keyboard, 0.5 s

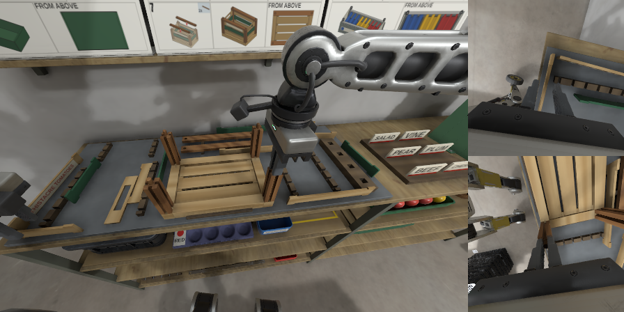R 93 259 228, 0 100 0, -12 0 99, 9. L -470 351 138, -19 98 -2, -11 0 99, 29. Base. Camera 426, 0 70 71, 100 0 0

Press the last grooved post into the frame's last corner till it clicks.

R> r6 x9
